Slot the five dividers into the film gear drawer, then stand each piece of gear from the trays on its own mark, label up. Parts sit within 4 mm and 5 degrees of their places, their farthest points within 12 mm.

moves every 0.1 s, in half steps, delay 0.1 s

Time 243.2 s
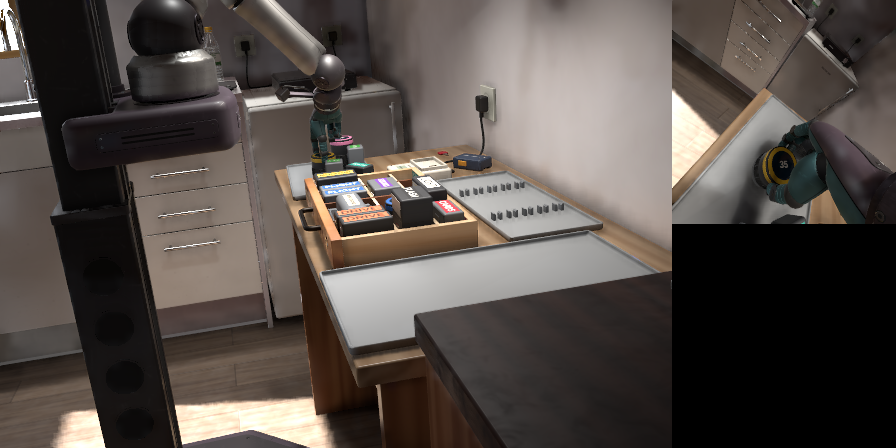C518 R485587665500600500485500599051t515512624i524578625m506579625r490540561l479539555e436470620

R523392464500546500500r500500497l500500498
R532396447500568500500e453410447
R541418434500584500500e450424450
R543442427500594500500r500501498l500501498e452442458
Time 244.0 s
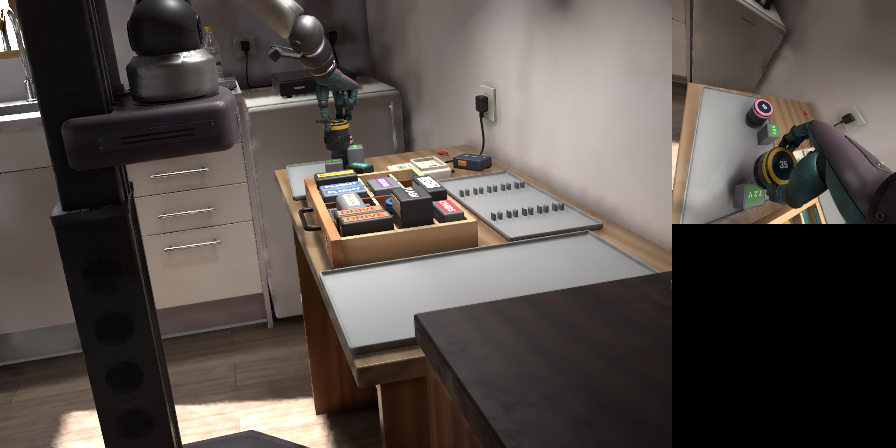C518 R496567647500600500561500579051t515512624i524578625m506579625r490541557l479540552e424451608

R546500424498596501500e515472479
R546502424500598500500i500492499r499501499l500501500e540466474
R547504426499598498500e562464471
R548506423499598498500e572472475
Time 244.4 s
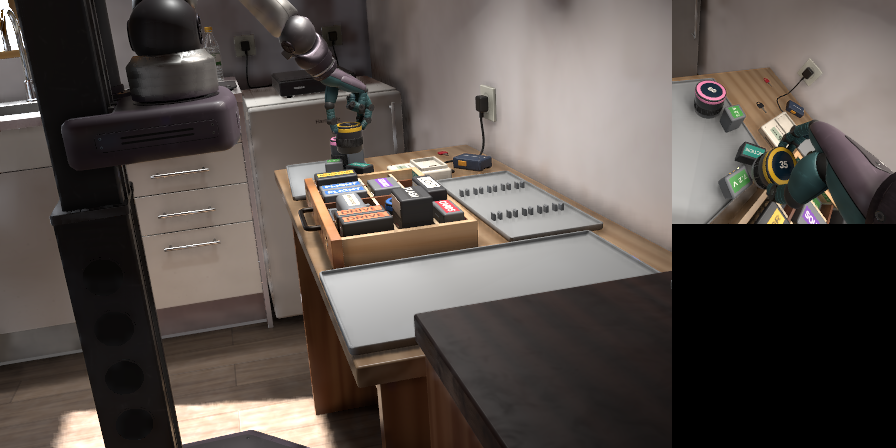C518 R504568636499600500592500539051t515512624i524578625m506579625r490542556l478541551e428447605

R546510424499596498500e573484485
R544516424498594501500e568500497
R540524430498588501500e559514510
R534532438498578501500e551526518
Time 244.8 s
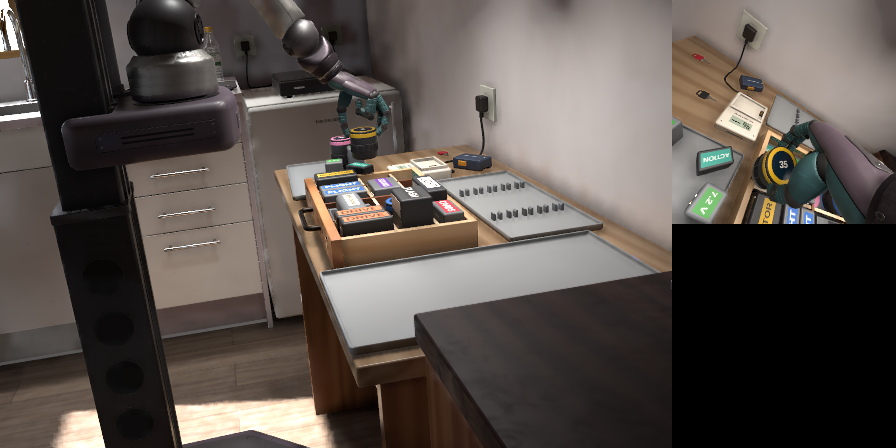C518 R511570625500600500599500489051t515512624i524578625m506579625r489543556l478542551e438445603

R524536453500558500500e538532524
R516538468500536500500e526534526
R508528483500518500500e514526519
Re507516510
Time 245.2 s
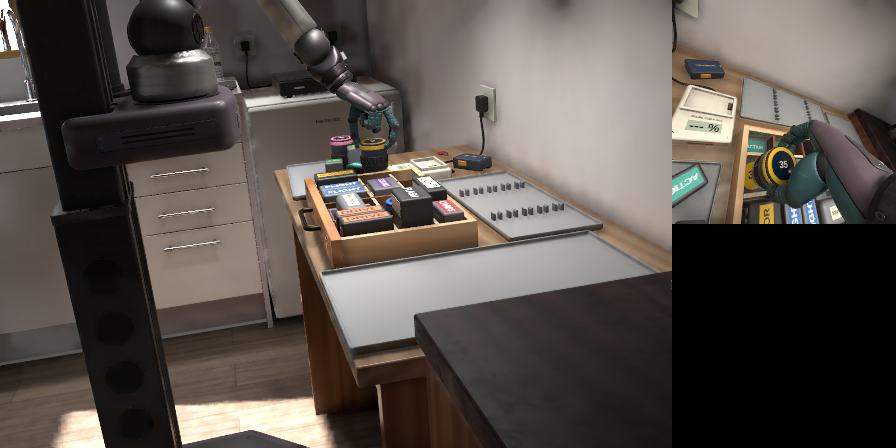C518 R515576619500600500593500464051t515512624i524578625m506579625r489543556l478542551e443450607

R501504496
hold
hold
hold
R499512502498500501500
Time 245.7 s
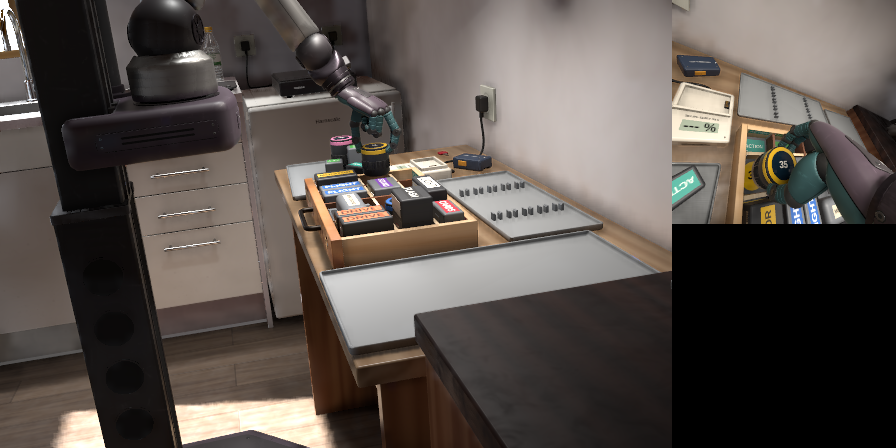C518 R515577619500600500593500463051t515512624i524578625m506579625r489543556l478542551e444451607

R497528505
R497548505
R499558502
R498556499
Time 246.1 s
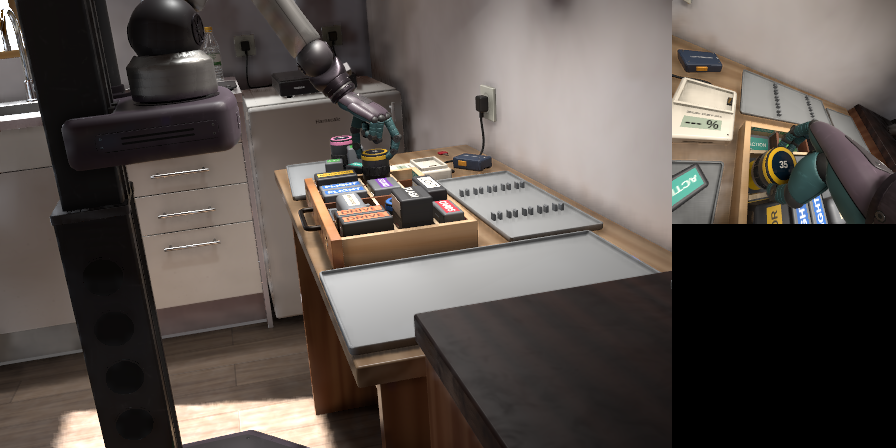C518 R515583620499600499593500463051t515512624i524578625m506579625r489543556l478542551e444456611

R499546498t500513499i499494500m500493499
R499530496t500504500i500498500m500498500
R499516498t500499500i500501500m500501500
R498506499t500497500i500503500m500503500
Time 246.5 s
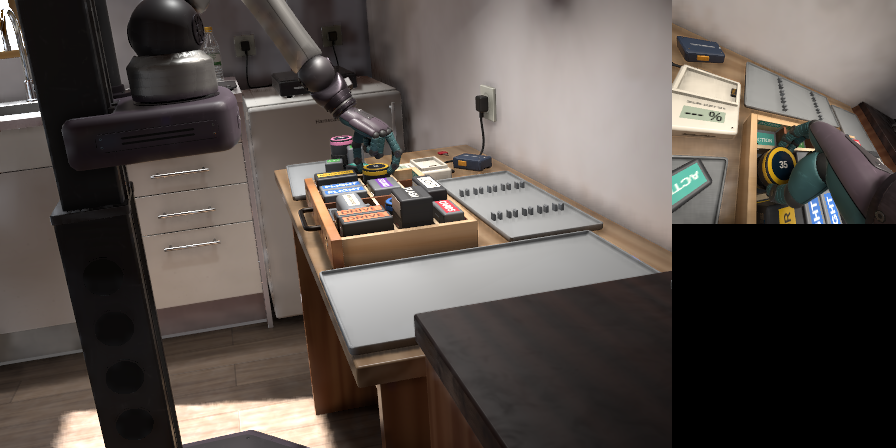C518 R515589620499600499593500463053t515511625i525579626m506580626r489543556l478542551e444461615

Rt500495500i500505500m500505500
Ri500506500m500505500r500499502l501498502
Rt500498500r500498506l501497503
Rt500501500i499502500r500500505l500499504
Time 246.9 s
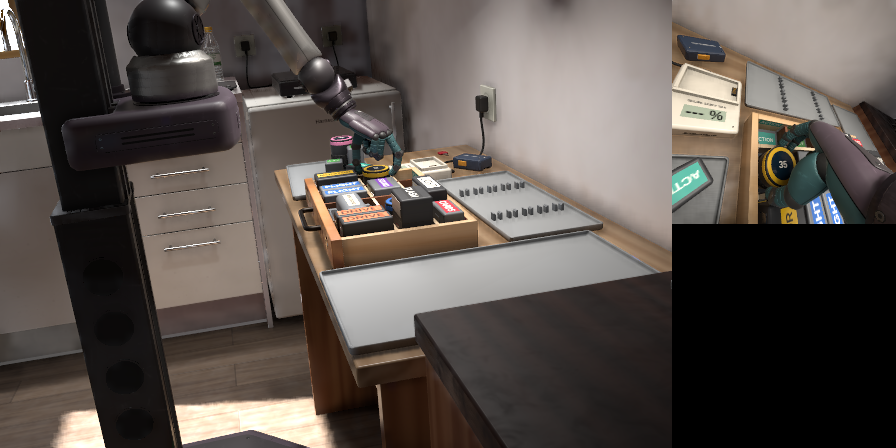C518 R515589620499600499593500463063t515507625i525585626m506585626r490541559l478540553e444462615

Rr500499503l500499503
R499496496r500500502
R499486496r500500502l501500502
R498470501t500497500i500503500m500503500r500500502l501500502
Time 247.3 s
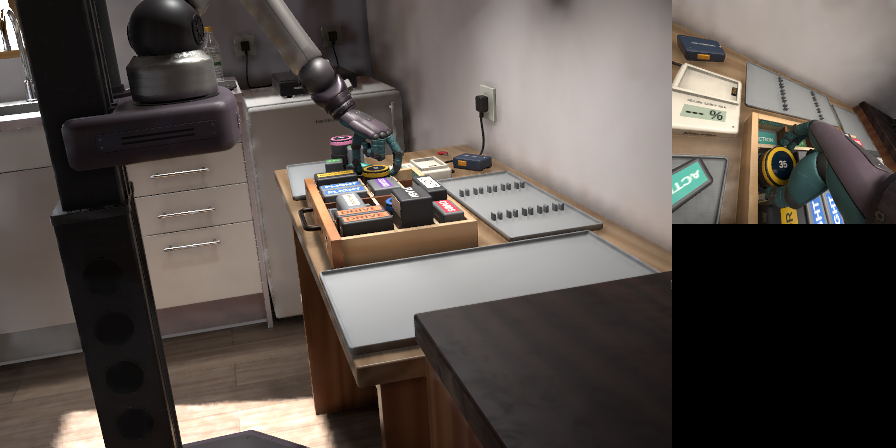C518 R515589620499600499593500463062t515508625i524586626m507586626r490541562l478539556e444461615

R492452521500508500500r500500502
R485442546500518500500r500500502l500500502
R474452583500534500500r500500502
R468468610499546498500l500500502e510512505
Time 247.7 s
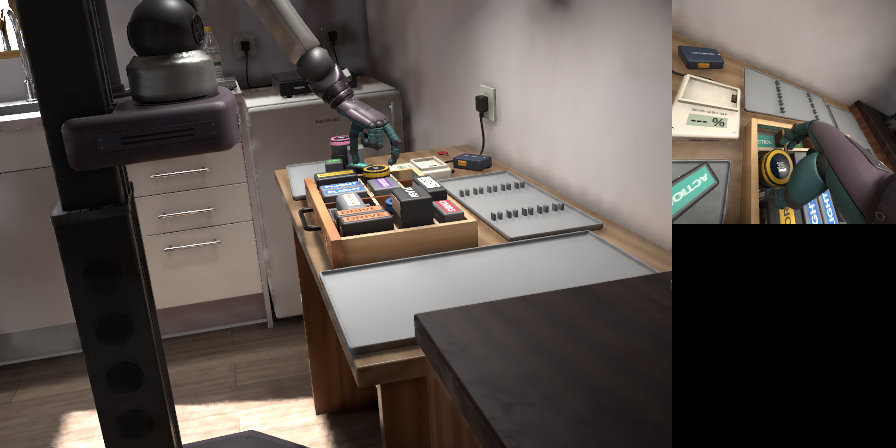C518 R513582625500600499590500457068t515505625i524588626m507588625r490541565l478539558e444456611

R461490622500552500500r500499501
R460506618500550500500
R465518594500540500500
R474526566502530499500
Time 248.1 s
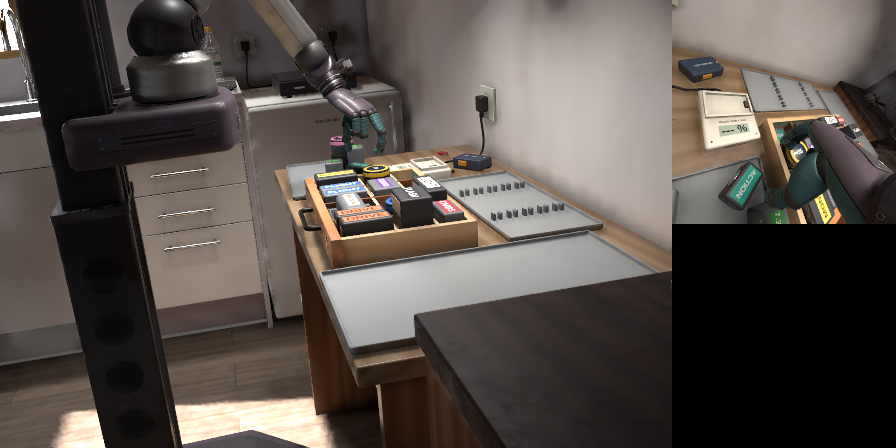C518 R508581644500600499576499435068t515505625i524588626m507588625r490540566l478539560e446464616

R483528541
R490526522502510501500
hold
hold
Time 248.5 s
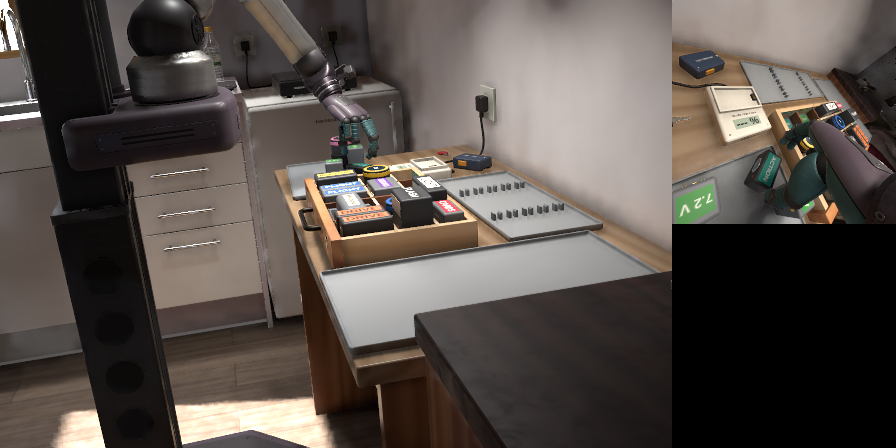C518 R506585649500600500570500429068t515505625i524588626m507588625r490540566l478539560e447470618

R499502498500500500500
hold
hold
hold
R499510498
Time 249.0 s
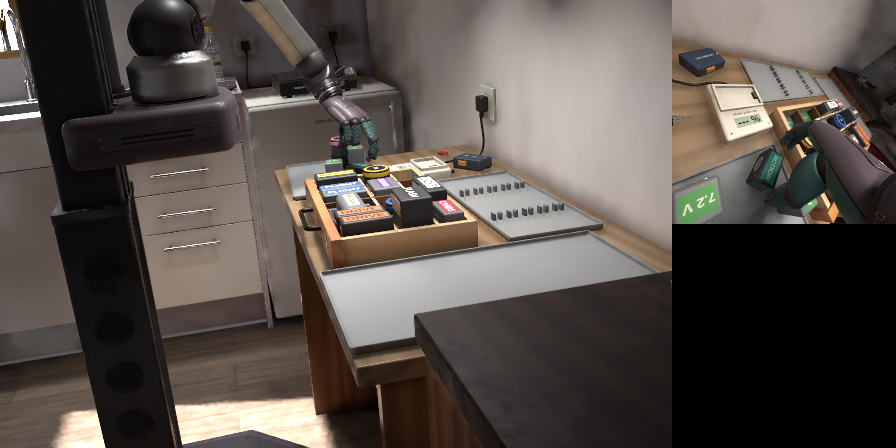C518 R506586649500600499570500429068t515505625i524588626m507588625r490540566l478539560e447470619

R502522499
R502532499
R502532499t500504500i500496500m500495500
R499526498
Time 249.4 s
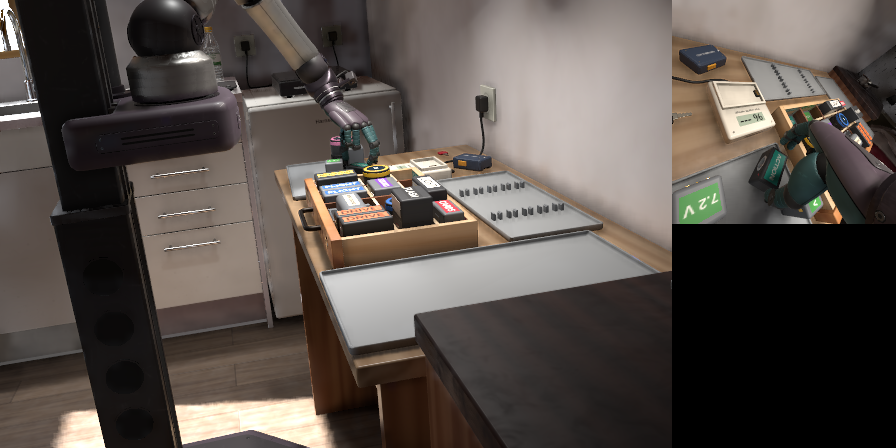C518 R506590649500600499570500429067t515505625i524588626m507588626r490540566l478539560e447473620

R499516498t500504500m500495500
R499508498t500504500i500496500m500495500
Rt500504500i500496500m500495500
Rt500504500i500496500m500495500
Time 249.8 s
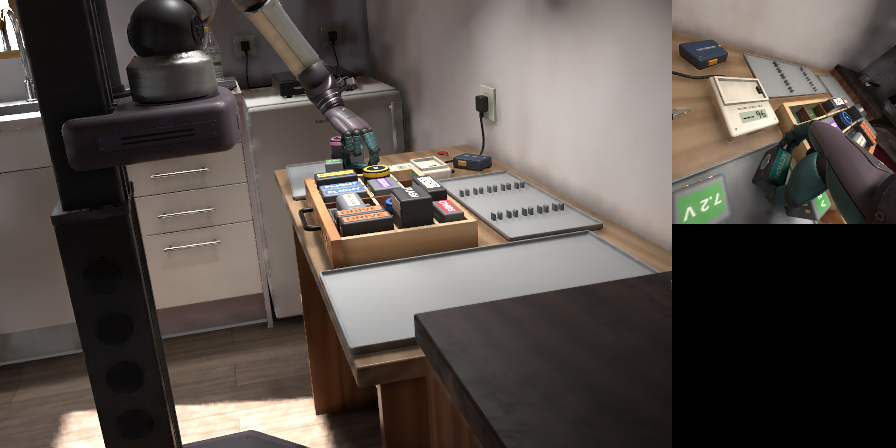C518 R506592649500600499570500429058t515509625i524583626m506582626r490540566l478539560e448475620

Rt500499500i500495500m500500499
Rt500503500i500499500m500498500
Rt500510500i500497500m500495499r500500498l501500498
Rt501517499i499495500m500492499r500500497
Rt501517498i499494499l501501497
R499496496t501517498i499492499m499491498r500500497l501501497
R499482496r500500497
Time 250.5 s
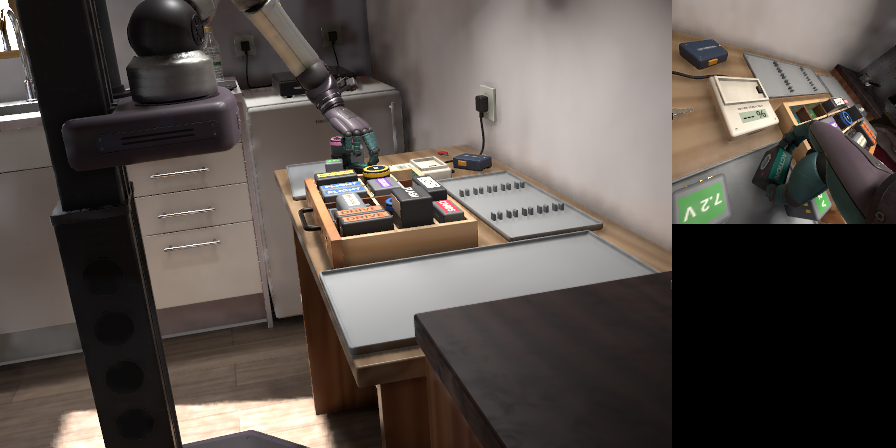C518 R506592649500600499570500429055t515511625i523581626m507581625r490540563l479539557e448475621

R501464496500494500500l500500498
R505440490500478500500m500491498r500500497l500500498
R513424481500456500500
R521422473500434500500i500492499r500501497l500501498
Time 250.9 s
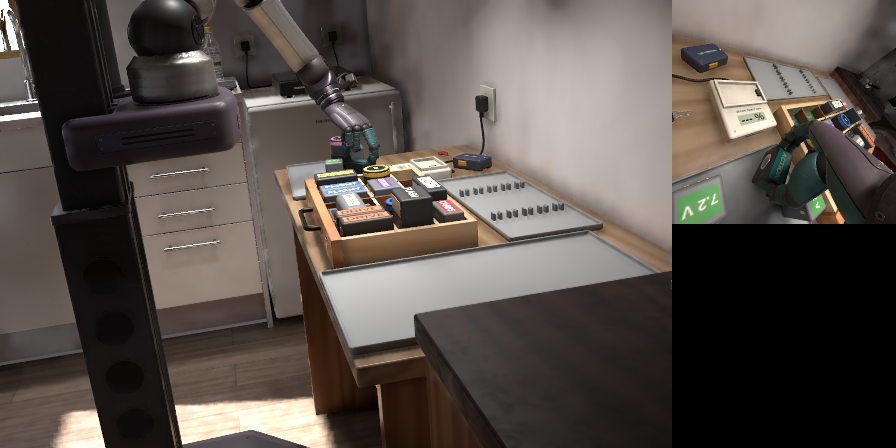C518 R507587649500600499574500433054t515511625i523581625m506581625r490540560l479540554e446468618

R525430465500418500500
R528444462500408500500
R530456460500404500500t500516498r500501498l500501498
R528466460500402500500
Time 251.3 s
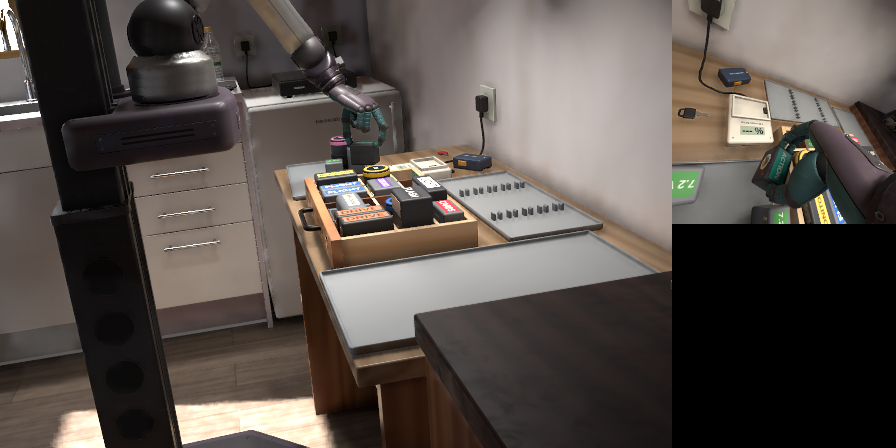C518 R511577644500600499595500469054t515511625i524581625m506580625r490541558l478541553e443455611

R528472460500402500500
R526478461500402500500r500501499
R525482459500402500500e474506510
R525486459501402502500e473532529
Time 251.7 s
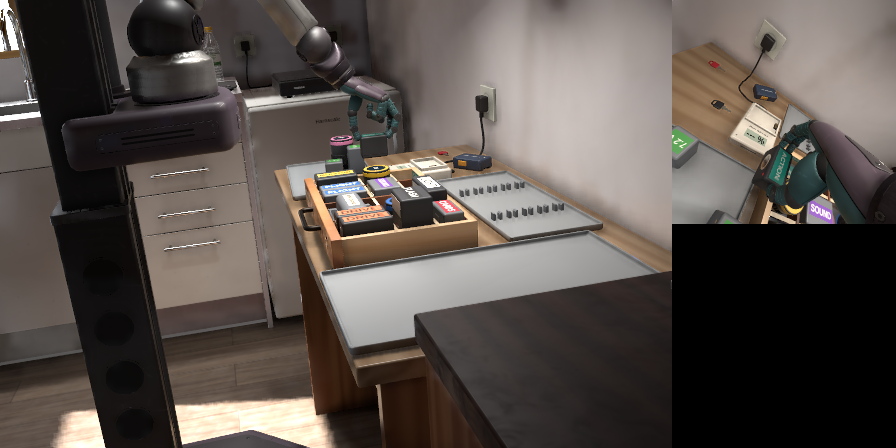C518 R517573638500600499598500521054t515511624i524580625m506580625r490542556l478542551e442450607

R525486459501402502500e493540533
R525488459501402502500
R525488459502402501500
R528492460502402501500
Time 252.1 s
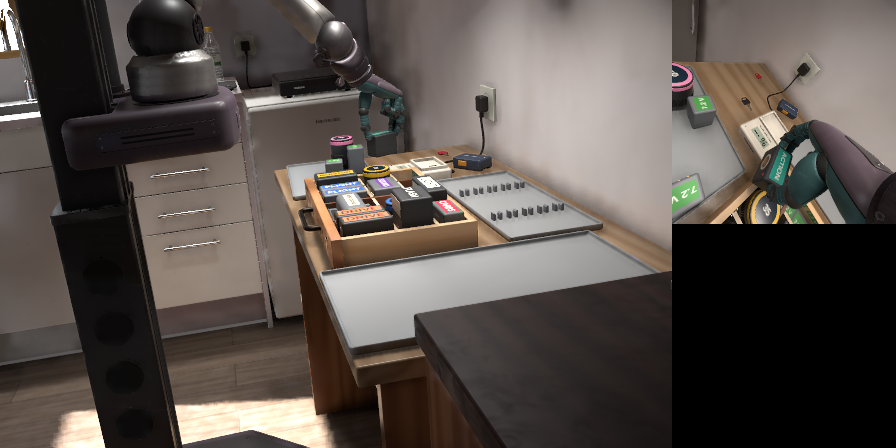C518 R521571633500600498575501567054t515511624i524580625m506580625r490542556l478542551e443456611

R530496460502402501500e598528494
R530500460502402501500e603536490
R530506460502402501500e603544490
R527516463502410501500
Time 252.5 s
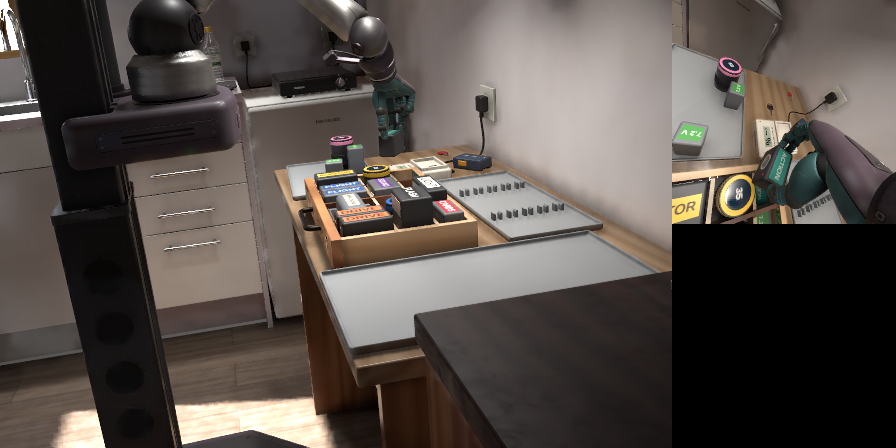C518 R525571627501600499531501595054t515511624i524580625m506580625r490542556l478542551e458460610

R523526466502420501500
R517536474502442501500
R509538483500462500500
R503530491
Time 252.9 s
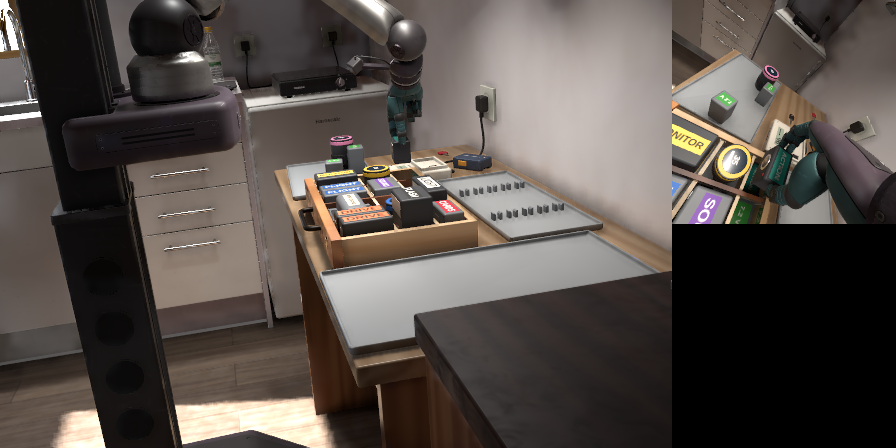C518 R529575622500600500491500600054t515511624i524580625m506580625r490542556l478542551e470468609

R501516496500492500500
hold
hold
hold
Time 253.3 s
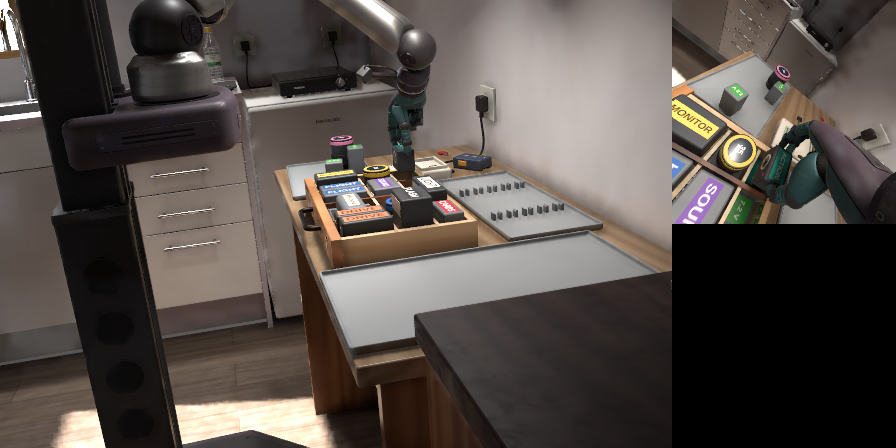C518 R530578622500600500486500599054t515511624i524580625m506580625r490542556l478542551e472470609

hold
R496510501
R496524501499498498500
R496542501
R498552499501498498500
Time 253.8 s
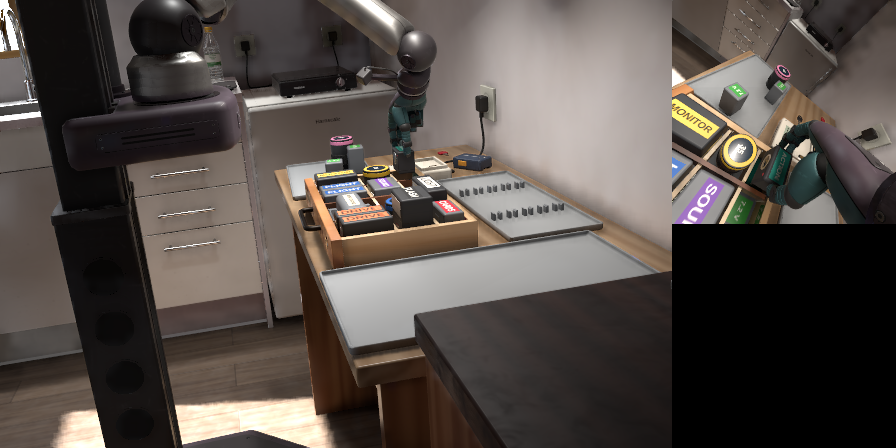C518 R530580622501600499485501599054t515511624i524580625m506580625r490542556l478542551e473471610

R499550496504500499500
R500542494506500500500
R500530494506500500500
R500520494506500500500t501513499i499495500m500493499
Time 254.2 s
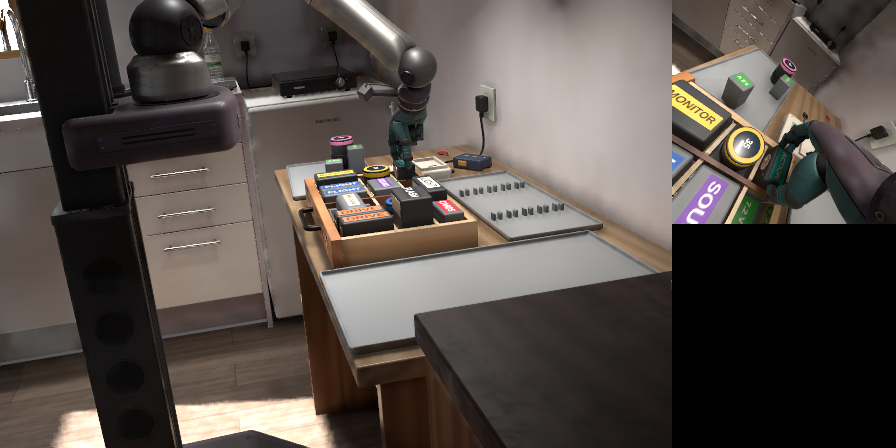C518 R530588622501600501485499599054t515511624i524580625m506580625r490542556l478542551e476476610

R499512496t500504500i500498500m500498500
R499508496t500499500i500501500m500501500
Rt500497500i500503500m500503500
Rt500495500i500505500m500505500
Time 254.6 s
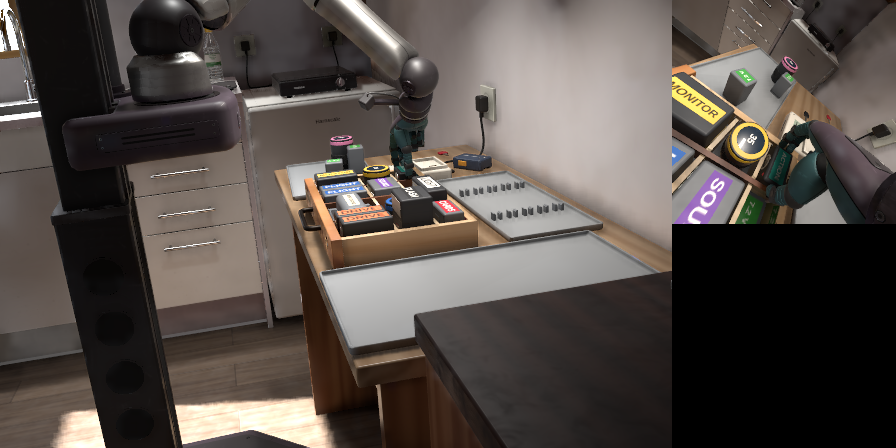C518 R530590621501600503485497599057t515509624i524581625m506581625r490542556l478542551e478477609

Ri500507500m500507500r500500503l500499504
Rt500498500i500507500m500507500r500499504l500499503
Ri500505500m500506500r500498508l501498506
Rt500501500i500501500m500505500l501499503
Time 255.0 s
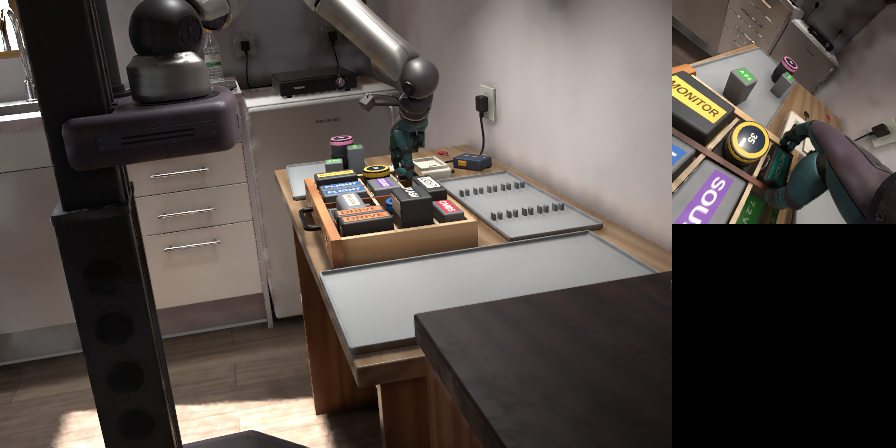C518 R530590621501600503485497599066t515505624i524588625m506586625r490542558l478541553e478477609

R498498499i500499500l500500503
R498492499i500498500r500500502l500500502
R498484499i500498500r500500502l501499502e491496505
R499476498m500499500l501499502
